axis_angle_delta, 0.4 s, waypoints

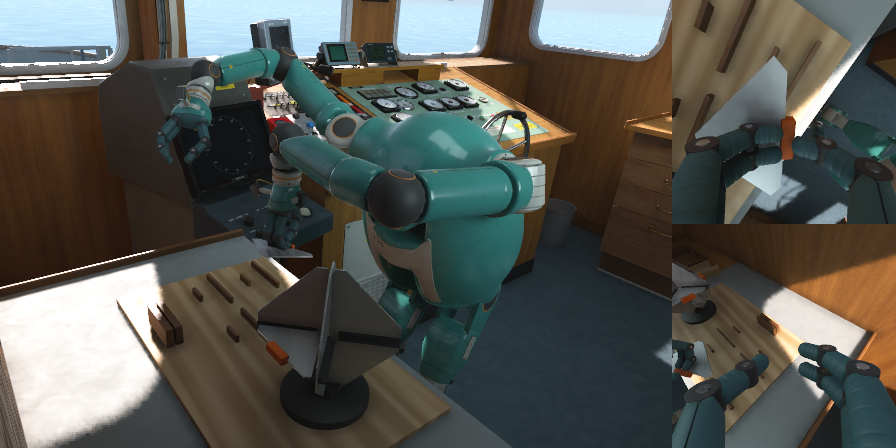R 496 -346 285, 61 48 -63, 62 -78 0, 30, tips 0 -24 146, 12 23 146, -12 23 146. L 381 -116 122, 1 -2 -100, -93 -37 -1, 8, tips 0 16 131, 12 -9 131, -12 -9 131. Base. Camera 1001 649 625, -65 -64 -41, -72 69 5

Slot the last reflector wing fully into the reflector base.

right position: 0.1 0.1 0.1; rotation: -0.83 -0.02 -0.56 0.6; gripper: 3.0; thumb: 0.0 0.0 -0.1; index: 0.0 0.0 0.0; middle: 0.0 0.0 0.0
left position: 1.3 5.7 5.0; rotation: -0.03 0.01 1.00 27.3; gripper: 0.0; thumb: 0.0 -0.9 -0.5; index: 0.0 0.6 -0.4; middle: 0.0 0.7 -0.4
base: 0.0 0.0 0.0
